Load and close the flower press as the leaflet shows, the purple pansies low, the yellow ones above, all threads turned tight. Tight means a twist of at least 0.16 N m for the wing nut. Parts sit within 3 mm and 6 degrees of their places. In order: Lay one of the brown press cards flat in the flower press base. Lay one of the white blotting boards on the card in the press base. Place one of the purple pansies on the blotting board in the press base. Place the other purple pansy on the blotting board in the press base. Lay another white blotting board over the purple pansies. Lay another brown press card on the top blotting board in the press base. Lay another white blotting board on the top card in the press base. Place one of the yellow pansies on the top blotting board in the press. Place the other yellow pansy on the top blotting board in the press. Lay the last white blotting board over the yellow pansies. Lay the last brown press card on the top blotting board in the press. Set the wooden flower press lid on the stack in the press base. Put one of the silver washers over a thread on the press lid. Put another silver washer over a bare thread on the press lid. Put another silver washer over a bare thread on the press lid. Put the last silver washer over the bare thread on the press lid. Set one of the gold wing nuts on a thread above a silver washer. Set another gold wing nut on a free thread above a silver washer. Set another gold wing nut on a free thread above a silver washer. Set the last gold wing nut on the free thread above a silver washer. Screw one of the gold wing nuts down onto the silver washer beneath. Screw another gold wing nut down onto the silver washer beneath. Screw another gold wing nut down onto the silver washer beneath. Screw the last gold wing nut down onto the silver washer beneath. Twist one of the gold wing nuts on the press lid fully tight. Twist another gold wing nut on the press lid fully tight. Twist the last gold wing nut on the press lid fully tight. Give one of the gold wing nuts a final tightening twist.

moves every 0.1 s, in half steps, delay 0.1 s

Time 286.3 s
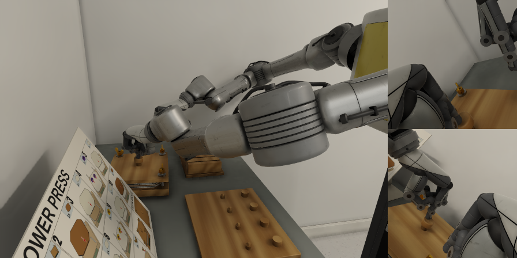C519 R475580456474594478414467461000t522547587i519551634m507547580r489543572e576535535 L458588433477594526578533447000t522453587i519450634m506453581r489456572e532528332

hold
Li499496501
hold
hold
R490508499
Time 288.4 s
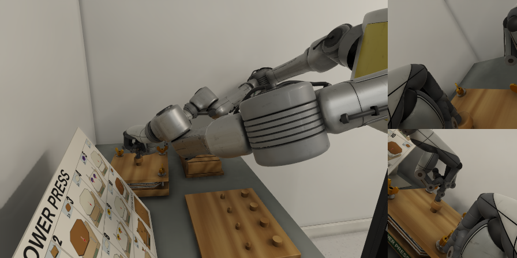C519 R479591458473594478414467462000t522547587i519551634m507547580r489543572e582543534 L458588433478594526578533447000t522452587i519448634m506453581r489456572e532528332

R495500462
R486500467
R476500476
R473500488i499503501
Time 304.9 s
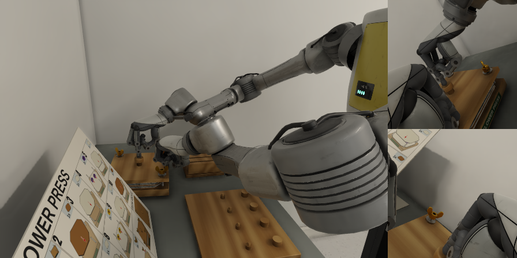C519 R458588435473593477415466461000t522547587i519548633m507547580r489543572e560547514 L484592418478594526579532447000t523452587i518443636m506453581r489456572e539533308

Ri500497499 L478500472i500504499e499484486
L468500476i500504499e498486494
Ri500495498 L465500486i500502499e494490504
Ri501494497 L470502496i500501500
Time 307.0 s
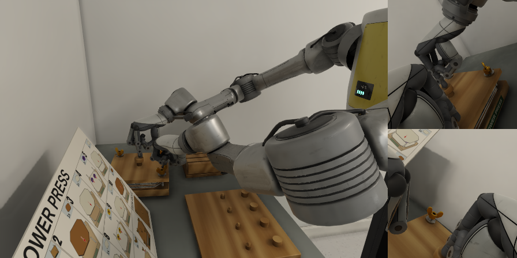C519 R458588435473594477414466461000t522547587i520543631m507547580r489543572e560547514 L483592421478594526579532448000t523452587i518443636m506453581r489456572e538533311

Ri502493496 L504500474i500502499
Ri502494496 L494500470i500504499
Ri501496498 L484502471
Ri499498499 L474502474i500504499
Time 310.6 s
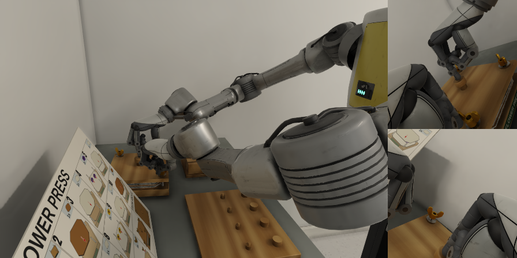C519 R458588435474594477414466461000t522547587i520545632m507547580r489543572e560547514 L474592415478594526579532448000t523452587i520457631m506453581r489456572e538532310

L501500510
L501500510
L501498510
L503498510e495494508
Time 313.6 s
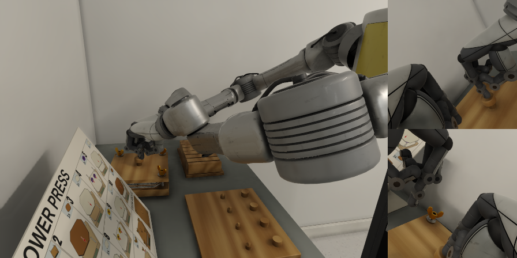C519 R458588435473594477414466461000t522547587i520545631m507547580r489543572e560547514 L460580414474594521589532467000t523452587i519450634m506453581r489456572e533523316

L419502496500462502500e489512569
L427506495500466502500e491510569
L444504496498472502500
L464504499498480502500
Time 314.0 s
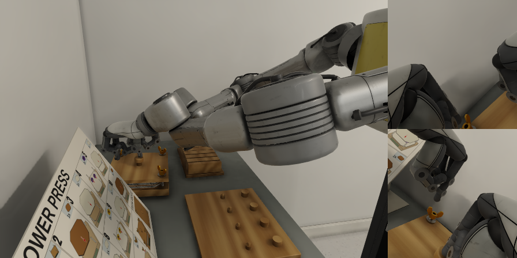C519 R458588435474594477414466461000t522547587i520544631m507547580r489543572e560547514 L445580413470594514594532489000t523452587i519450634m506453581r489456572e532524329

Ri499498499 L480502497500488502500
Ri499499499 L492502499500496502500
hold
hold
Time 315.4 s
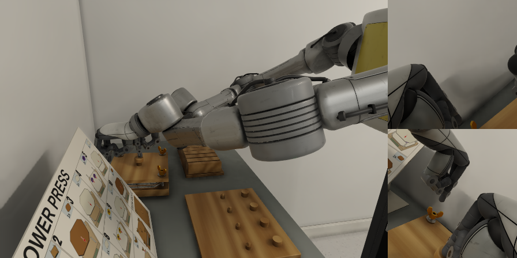C519 R458588435473594477414466461000t522547587i520545632m507547580r489543572e560547514 L441582413468594512594533493000t523452587i519450634m506453581r489456572e532527334

L481536491
Ri499499499 L490538495
L498532500
L500520506
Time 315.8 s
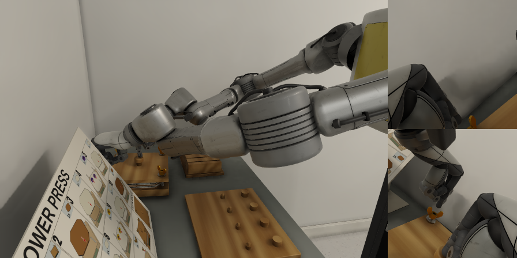C519 R458588435474594477414466461000t522547587i520545631m507547580r489543572e560547514 L437590412469594512594532493000t523452587i519450634m506453581r489456572e534532337

L501508512e501502520
L503502518
L505498520
Ri500498499 L512500521
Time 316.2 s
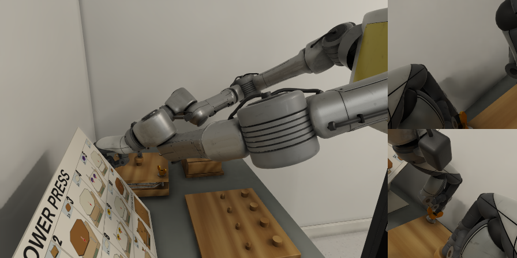C519 R458588435473594477414466461000t522547587i520545631m507547580r489543572e560547514 L438591415468594512594533493000t523452587i519450634m506453581r489456572e534532341

Ri500497499 L520500525
L529500520
L533500512
L530500498
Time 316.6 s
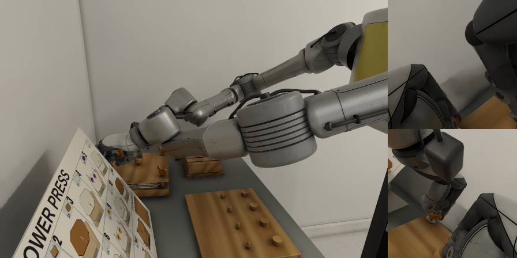C519 R458588435474594477414466461000t522547587i520544631m507547580r489543572e560547514 L442592418468594512594533493000t523452587i518447635m506453581r489456572e534533340

L525500488
L516500477e498496472
Ri500498499 L508500471
L498500466i500501500
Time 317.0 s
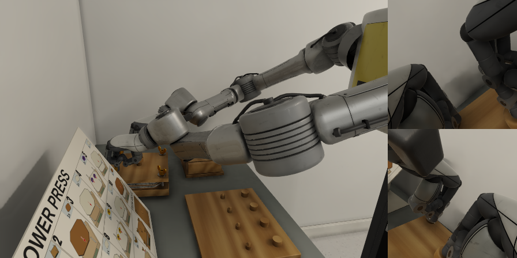C519 R458588435473594477414466461000t522547587i520545632m507547580r489543572e560547515 L446592416468594512594533493000t523452587i519448635m506453581r489456572e534533334

Ri499499499 L489500465
L480500467
L474500476
L471500488
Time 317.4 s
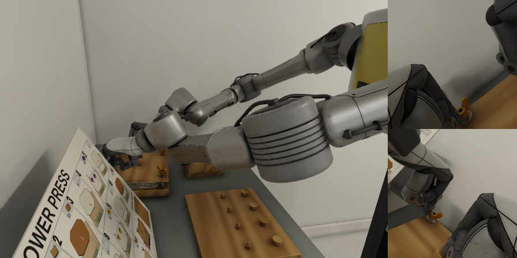C519 R458588435473594477414466461000t522547587i520545632m507547580r489543572e560547514 L444592410468594512594533493000t523452587i519452633m506453581r489456572e534532331

L470500498
Ri500497499 L475498510i499495502
L483498517
L492500527i499494502e499496538
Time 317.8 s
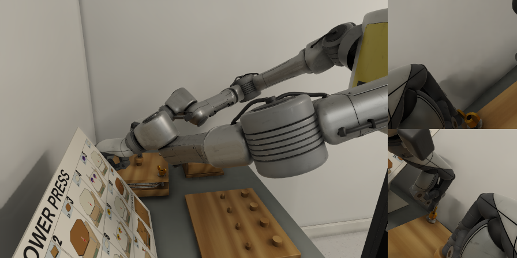C519 R458588435473594477414466461000t522547587i520545632m507547580r489543572e560547514 L438592410468594512594532493000t523452587i519450634m506453581r489456572e534532336

L500500530
L510500533i499496501
L518500529
Ri500499499 L526500522
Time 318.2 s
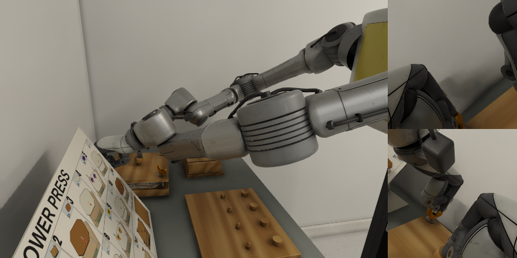C519 R458588435473594477414466461000t522547587i520544632m507547580r489543572e560547514 L438592416468594512594533493000t523452587i518446635m506453581r489456572e534532341

Ri499499499 L531500516
L530502504
L528500492i499500500
L521500480i500501500
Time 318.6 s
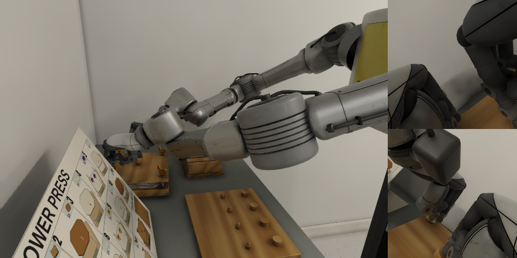C519 R458588435474594477414466461000t522547587i520545631m507547580r489543572e560547514 L444592419468594512594533493000t523452587i518446635m506453581r489456572e534533338

Ri500498499 L512500471
L502500468i500503499e500494474
Ri500497499 L493500464e498492478
L484500467i500502499
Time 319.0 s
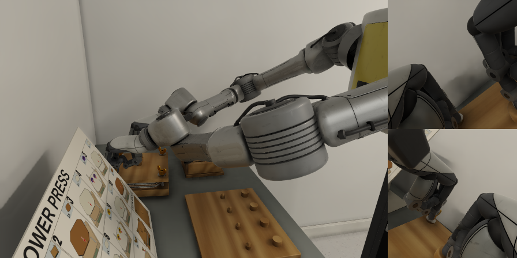C519 R458588435473594477414466461000t522547587i520545632m507547580r489543572e560547514 L446592414468594512594533493000t523452587i519448635m506453581r489456572e534532333

Ri500496498 L478500472i500501500
L483500483i500501500
Li500499501
Li499496502
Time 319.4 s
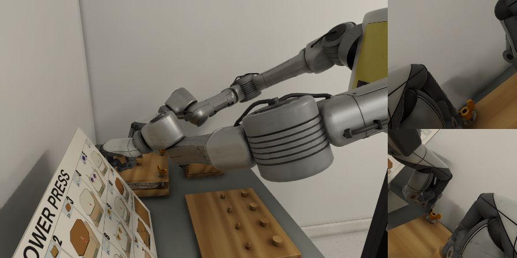C519 R458588435473594477414466461000t522547587i520545631m507547580r489543572e560547514 L443592409468594512594533493000t522452587i519453633m506453581r489456572e534532331

Li499494502
L498500498i499494502
L490498497
L480498495i499495502
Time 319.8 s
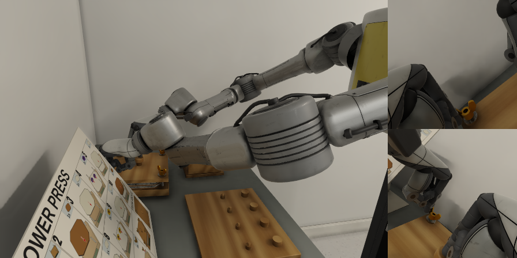C519 R458588435473594477414466461000t522547587i520545631m507547580r489543572e560547514 L443592409468594512594533493000t522453587i519452633m506453581r489456572e534532332

L474498500i499494502
Ri501496498 L475500510i498493502
L483500521
L494500530
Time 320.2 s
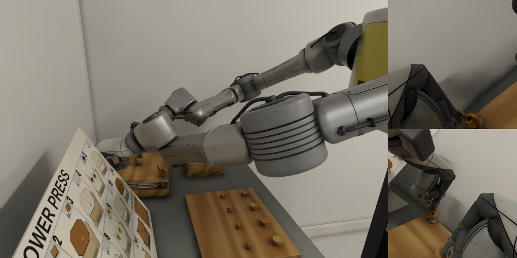C519 R458588435473594477414466461000t522547587i520544631m507547580r489543572e560547514 L438592410468594512594532493000t523452587i518447635m506453581r489456572e534532337

Ri500496498 L504500532i499497501
L512500531i499498501e500500526
L522500527e499498514
Ri501496498 L528500522
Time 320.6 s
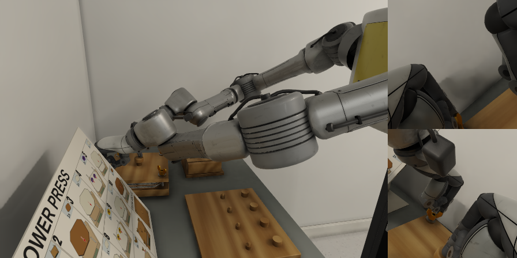C519 R458588435473594477414466461000t522547587i520544631m507547580r489543572e560547514 L439592417468594512594533493000t523452587i518444636m506453581r489456572e534532342

L529500512i500504499
Ri501496498 L530500500i501506498
L525500488i501506498
Ri500495498 L521500478
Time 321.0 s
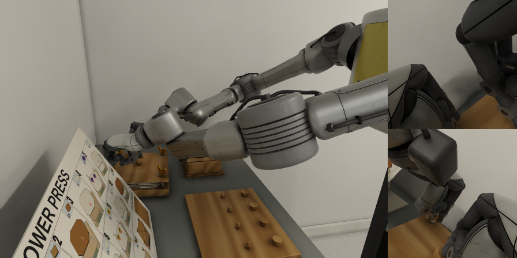C519 R457588436473594477414466461000t522547587i521544631m507547580r489543572e560547515 L445592419468594512594533493000t523452587i518444636m506453581r489456572e534533338

L510500469i501507498
L502500466i501508497
L490500467i501506498
L482500467i500499500
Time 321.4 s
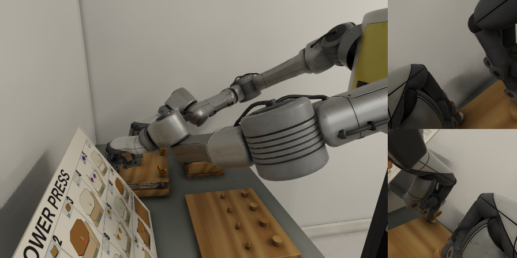C519 R458588435474594477414466461000t522547587i520543631m507547580r489543572e560547514 L446592413468594512594533493000t523452587i519453633m506453581r489456572e534533332

Ri501496498 L474500474e498492498
Ri500497498 L469500482i499495502e497490510
L470498496
Ri499499499 L474500506i499495502
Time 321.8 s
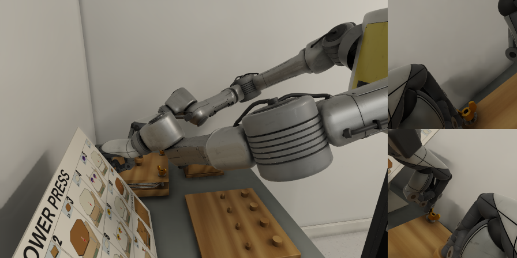C519 R458588435473594477414466461000t522547587i520543631m507547580r489543572e560547514 L441592409468594512594533493000t523452587i519453633m506453581r489456572e534532333

L481500515i499495502
L488500525
L498498530i499496501
L508498533
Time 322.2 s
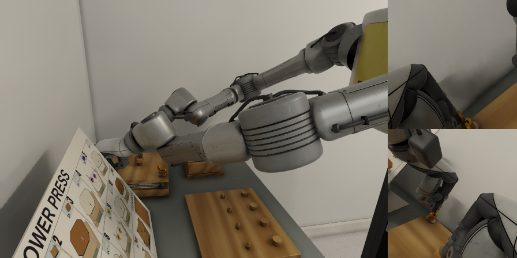C519 R458588435474594477414466461000t522547587i520544631m507547580r489543572e560547514 L437592413468594512594533493000t523452587i519449634m506453581r489456572e534532340

L518500531
L526500526i499497501
L529500518i499496501
L530500506i500499500e499500488
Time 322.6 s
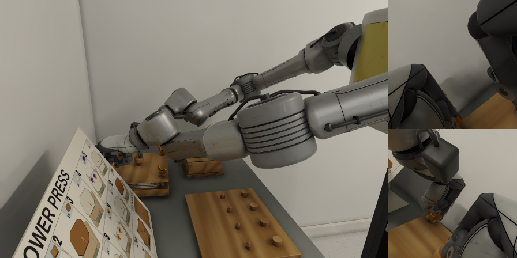C519 R458588435474594477414466461000t522547587i520544631m507547580r489543572e560547514 L441592418468594512594533493000t523452587i518445635m506453581r489456572e534533341

Ri500498499 L528500492i500502499
L523500482i500501500
L514500473
L506500470
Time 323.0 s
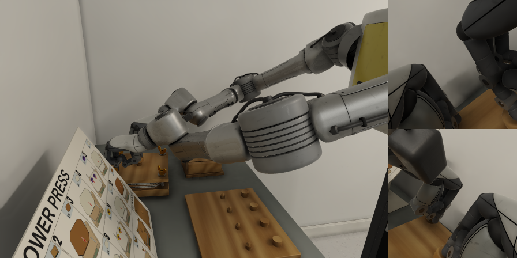C519 R458588435474594477414466461000t522547587i520544631m507547580r489543572e560547515 L446592417468594512594533493000t523452587i518447635m506453581r489456572e534533336

L496500466i500501500
L485500465
Ri500497499 L476500470
L470500478
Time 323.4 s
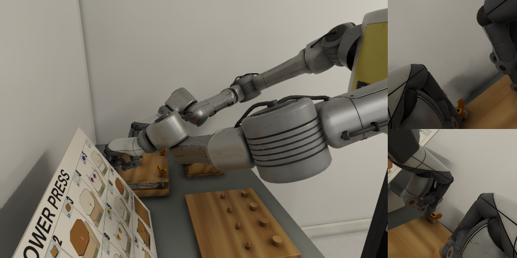C519 R458588435474594477414466461000t522547587i520544631m507547580r489543572e560547514 L445592411468594512594533493000t523452587i519450634m506453581r489456572e534533331

L473500490i499498501
L482498497e497492516
Ri500498499 L490498503i499495501
Ri500499499 Li499495501
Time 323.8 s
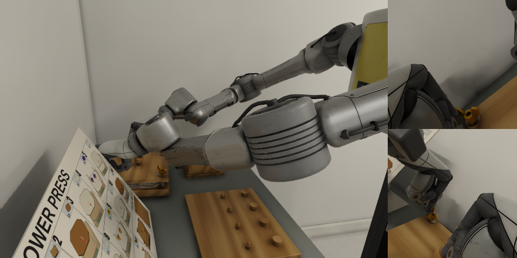C519 R458588435474594477414466461000t522547587i520543631m507547580r489543572e560547514 L440592409468594512594533493000t522452587i519450634m506453581r489456572e534532334

Ri499499499 Li499496501
Ri499500500
Li499496501
L500500500i499495501
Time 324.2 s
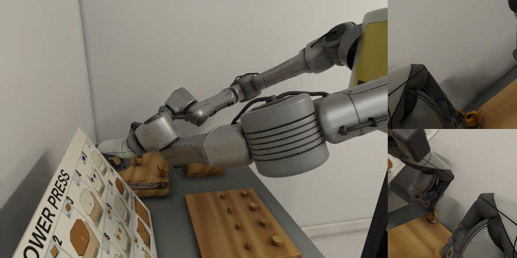C519 R458588435474594477414466461000t522547587i520544631m507547580r489543572e560547514 L440592409468594512594533493000t522453587i519450634m506453581r489456572e534532334

L496500502
Ri499500500 L494500504i499495502
Ri499501500 L494502504i499494502
L494502504
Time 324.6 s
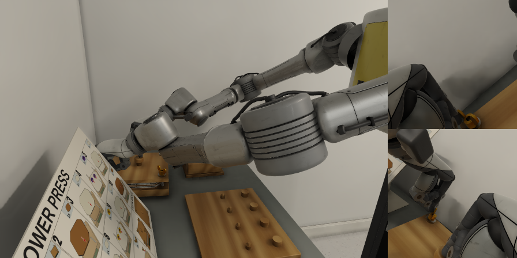C519 R458588435474594477414466461000t522547587i520544631m507547580r489543572e560547514 L439592410468594512594533493000t522452587i519448634m506453581r489456572e534532335

Ri498502500 L496500506i499495501
L496500506
L496500506i499497501
L498498506
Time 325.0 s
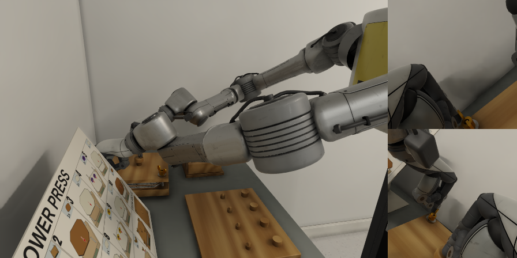C519 R458588435474594477414466461000t522547587i520545631m507547580r489543572e560547514 L438593411468594512594533493000t523452587i518448635m506453581r489456572e534532337

Ri499501501 L499498508i499496501
Ri499500500 L499500508
Ri499499500 L499500508i500499500
Ri500498499 L501500510
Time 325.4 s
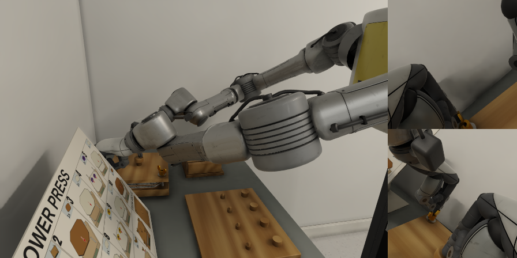C519 R458588435474594477414466461000t522547587i520544631m507547580r489543572e560547514 L437593412468594512594533493000t523452587i518447635m506453581r489456572e534532339

L503500512
L500500500
Ri500498499
hold
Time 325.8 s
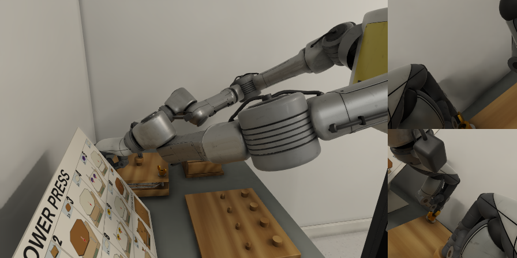C519 R458588435474594477414466461000t522547587i520544631m507547580r489543572e560547514 L437593412468594512594533493000t523452587i519448634m506453581r489456572e534532339

Li499496501
Ri500497499
hold
Ri500497499
L502500504
L505500508i499496501
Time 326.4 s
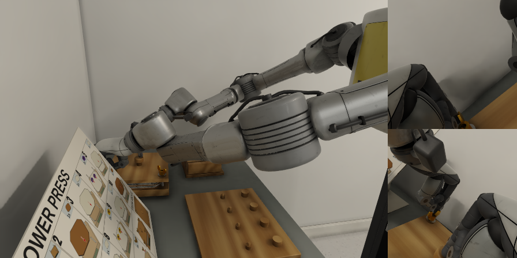C519 R458588435474594477414466461000t522547587i520543631m507547580r489543572e560547514 L437593413468594512594533493000t523452587i518448635m506453581r489456572e534533339

Ri500498499 L507500510
L507500512
Ri500499499 L505500516
Ri499500500 L500500500
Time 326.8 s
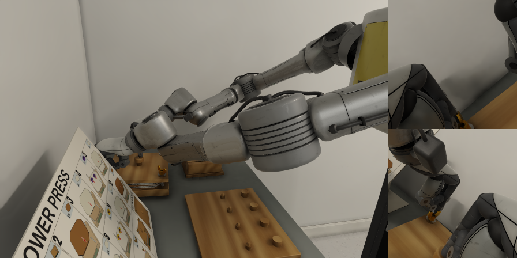C519 R458588435474594477414466461000t522547587i520543631m507547580r489543572e560547514 L438593413468594512594533494000t523452587i518446635m506453581r489456572e534533340

Li500499500
Ri499501500
hold
Ri499501500
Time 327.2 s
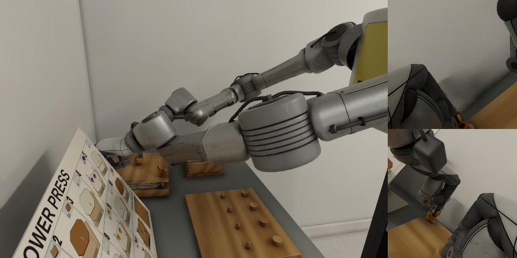C519 R458588435474594477414466461000t522547587i520544631m507547580r489543572e560547514 L438593413468594512594533493000t523452587i518447635m506453581r489456572e534533339

hold
L502500500
R500516500i499500500 L504500496
R498508498 L505500490
R498498498i499500500 L507500485
R500486500i499500500 L509496483i499497501
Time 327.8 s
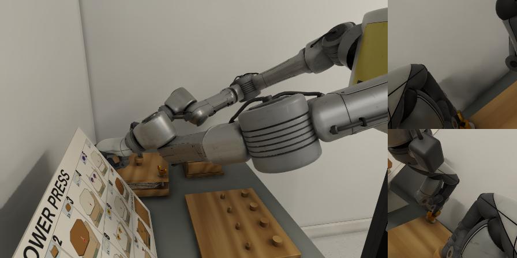C519 R457588435474594477414467461000t522547587i520543630m507547580r489543572e559546514 L438593412468594512594533493000t523452587i519449634m506453581r489456572e534533337

R504468500 L509486487i500498501
R506456498i499505503 L506472494i500499500
R506468498i498507503 L504460498i500501500
Ri499506503 L504458498i500501500
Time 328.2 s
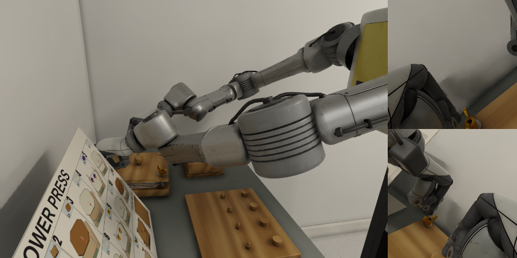C519 R457582435474594478414467461000t522547587i519548633m507547580r489543572e558543516 L439589410468594512594533493000t523452587i519448635m506453581r489456572e533530333

Ri500502501 L502472498
Ri500502501
hold
hold
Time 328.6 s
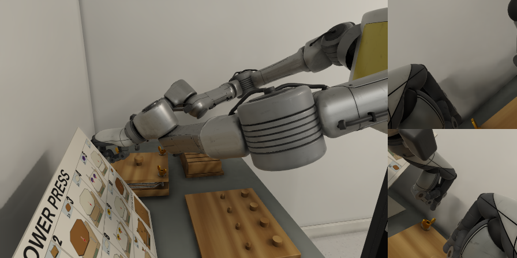C519 R457582435474594478414467461000t522547587i519551634m507547580r489543572e558543516 L439585410468594512594533493000t523452587i519449634m506453581r489456572e533529332

hold
hold
L504498496
R504498500 L504496496
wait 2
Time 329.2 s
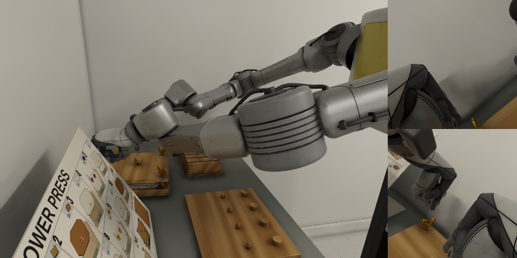C519 R458582436474594478414467461000t522547587i519551634m507547580r489543572e559543516 L439585410468594512594533493000t523452587i519449634m506453581r489456572e533528332

R502496498 L504498498
hold
Rt500501503i499504501
Rt498499518i497520504
Rt493481541i497537505
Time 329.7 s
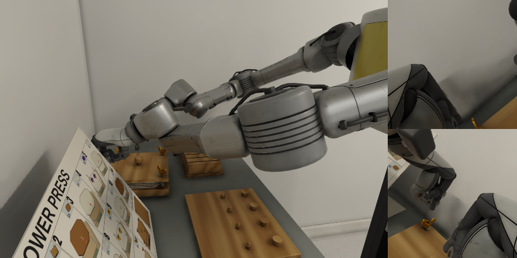C519 R458582436474594478414467461000t522548589i518554635m507547580r489543572e558543516 L439585410468594512594533493000t523452587i519449634m506453581r489456572e533528332

Rt488451542i498545501
Rt489446524i500538496
Rt494467504i501524495
Rt498486498
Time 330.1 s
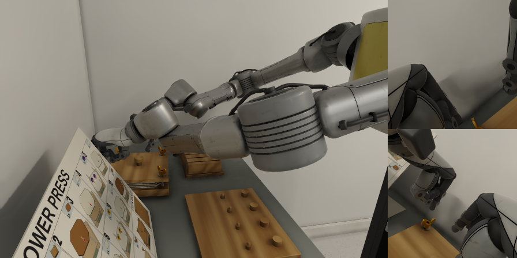C519 R458582436474594478414467461062t510498635i516605636m507547580r489543572e558543516 L439585410468594512594533493000t523452587i519449634m506453581r489456572e533528332

Rt499495499i500504499
Rt500498500i500501500
R506498504502500498500t501506500i500497500 L502488498e496488504
R515498511504502494500t502509501i500492501 L504472498500500498500
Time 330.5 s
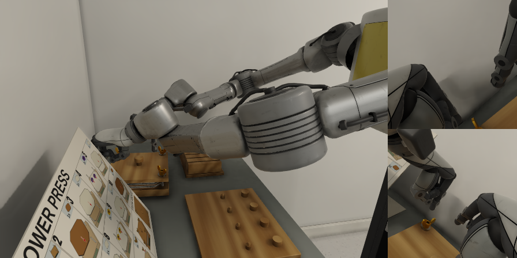C519 R458582436474594478414467461071t509491633i516610635m507547580r489543572e558542517 L439585410468594512594533493000t523452587i519449634m506453581r489456572e533528332

R526496522509502489500t502510500i500492500 L509448491498500494500
R535496536513504485500t502510500i500496499 L519430481495502490500
R543496547517506481500t502510500i500497498 L533426464495502488500e491432453
R550500553519506479500t502510500i500495499 L552434446495502486500
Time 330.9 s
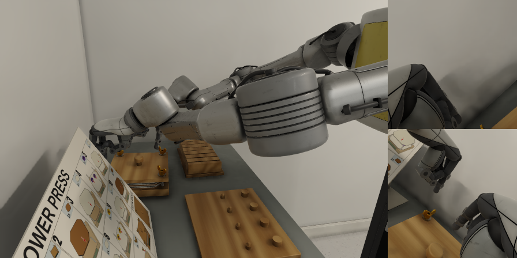C519 R463582442482597485411478461051t511505634i517599636m507547580r489543572e560536522 L442574407473596510596528492000t523452587i519449634m506453581r489456572e531517325

R548502553518506477500t502510500i500492499 L565452429495502484500
R543506547517506479500t502510500i500491500 L573470423493502484500
R532506534513504483500t502510500i500490500 L577486420493502484500
R522504523509502489500t501508500i499490500 L578496418495502486500e530472414
